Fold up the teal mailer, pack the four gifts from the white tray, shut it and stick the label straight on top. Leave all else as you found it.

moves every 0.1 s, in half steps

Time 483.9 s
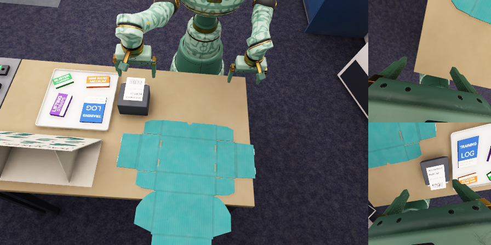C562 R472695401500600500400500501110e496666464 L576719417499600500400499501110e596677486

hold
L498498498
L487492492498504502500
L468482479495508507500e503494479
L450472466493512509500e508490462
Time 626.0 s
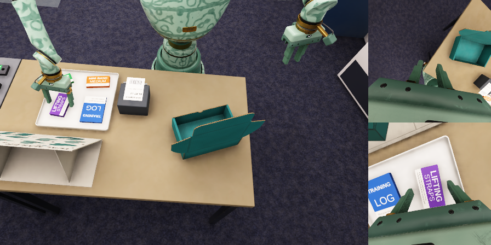C562 R387744398495595470401500517085e380633456 L603668402504599487405500470034e644612467

R500512502
hold
hold
hold
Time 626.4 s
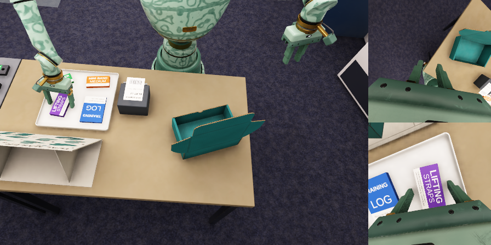C562 R387746398495595470401500517085e381634456 L603668402504599487405500470034e644612467

R500498500500500500461
hold
hold
hold
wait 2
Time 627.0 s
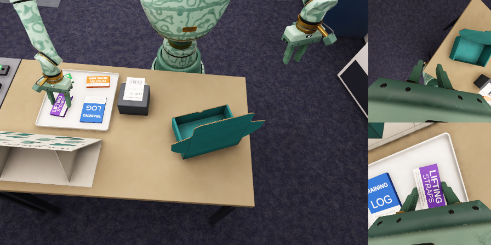C562 R387746398495595470401500517057e381634456 L603668402504599487405500470034e644612467

R500466502
R500430502500498500500
R502396500500494500500
R512386498500490500500e492438550
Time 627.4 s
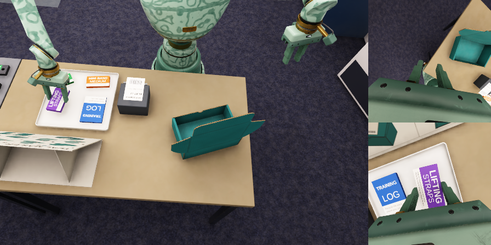C562 R387733398495595469401500515057e379625461 L603668402504599487405500470034e644612467

R541406493500490500500
R575438488500490498500
R607468483500490500500
R624488480500490500500
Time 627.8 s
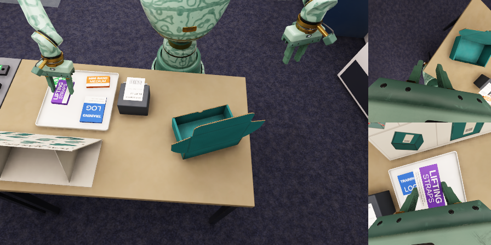C562 R398719396497595469400500509057e379621464 L603668402504599487405500470034e644612467

R634498478500490500500
R634498478500490498500
R637498480500490498500
R635498480500490498500
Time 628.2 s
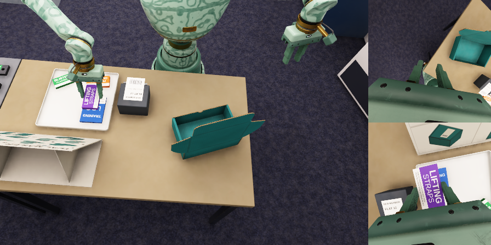C562 R430718391500595469400500501057e382634452 L603668402504599487405500470034e644612467

R634498478500490498500e547570417
R636498478500490500500e561568411
R634498478498490500500e571564413
R635498480498490498500
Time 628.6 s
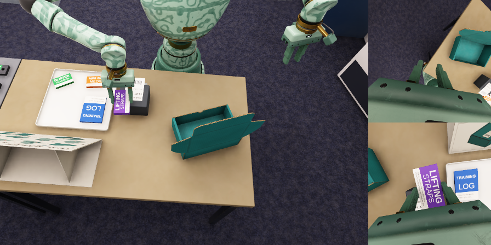C562 R456718387502595470400500494057e394649433 L603668402504599487405500470034e644612467

R633498480500490498500
R635498480500490500500
R633498480500490500500
R633498480500490498500
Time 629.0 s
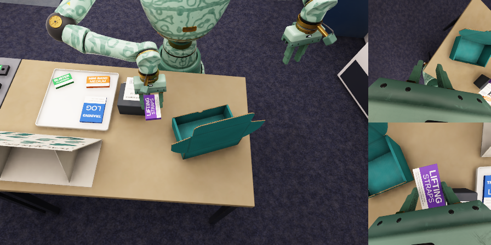C562 R488718381504595470401500486057e416659417 L603668402504599487405500470034e644612467

R635496480500490498500
R633496480500490498500
R635496480500490498500
R633498480500490498500
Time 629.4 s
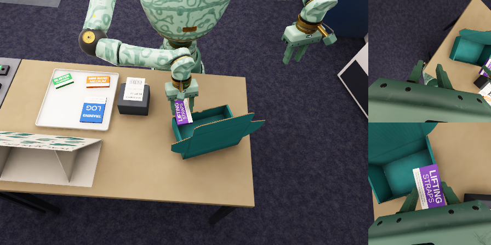C562 R517718377507595470402500478057e442663408 L603668402504599487405500470034e644612467

R633498482498490500500
R629502481498490498500
R604518481500492498500
R574534482500494498500
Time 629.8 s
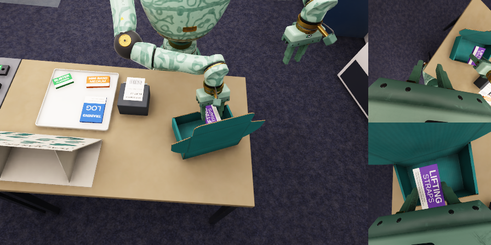C562 R543719372508595471404500472057e469663408 L603668402504599487405500470034e644612467

R536534486
R511524492
hold
hold
